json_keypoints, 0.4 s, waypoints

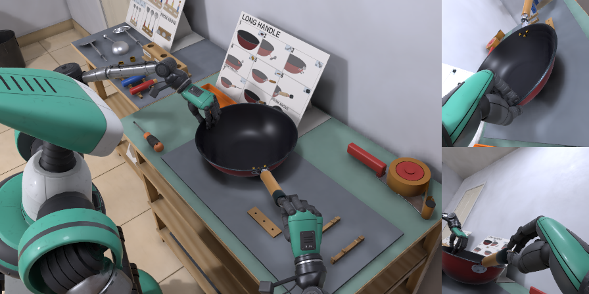R 567 -211 167, 13 94 -31, 24 28 93, 4, tips 15 37 124, 24 57 125, 6 54 126, -10 40 66, -22 39 60. L 528 242 83, 12 -14 -98, -60 78 -18, 0, tips 14 -39 124, 17 -52 125, 4 -53 125, -12 -55 121, -28 -54 109. Base. Camera 262 -768 952, 21 70 -68, 93 -36 -8
{"right": {"points": [550.9, -323.6, 204.4, 563.6, -213.9, 155.9, 569.4, -207.4, 177.8], "thumb": [15.0, 36.8, 124.2], "index": [23.6, 56.5, 125.3], "middle": [6.2, 54.2, 125.5], "ring": [-10.0, 40.3, 65.9], "little": [-21.6, 39.4, 59.7]}, "left": {"points": [513.7, 259.1, 201.0, 521.6, 250.2, 81.1, 533.6, 234.6, 84.8], "thumb": [14.0, -38.9, 123.8], "index": [16.8, -51.6, 125.3], "middle": [4.2, -53.5, 124.5], "ring": [-12.4, -54.9, 121.2], "little": [-28.4, -54.4, 109.4]}, "base": [0.0, 0.0, 0.000]}

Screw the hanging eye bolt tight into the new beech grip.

{"right": {"points": [553.1, -322.7, 204.9, 561.3, -211.5, 159.4, 575.1, -208.5, 173.5], "thumb": [15.6, 45.7, 121.6], "index": [23.2, 50.9, 123.5], "middle": [6.0, 47.8, 123.0], "ring": [-10.0, 40.2, 64.9], "little": [-21.0, 39.4, 58.8]}, "left": {"points": [514.0, 259.2, 200.6, 521.8, 250.4, 80.7, 533.9, 234.9, 84.3], "thumb": [17.4, -66.1, 110.9], "index": [19.7, -34.9, 118.2], "middle": [4.3, -50.5, 123.3], "ring": [-11.6, -52.1, 120.2], "little": [-29.2, -51.9, 108.6]}}
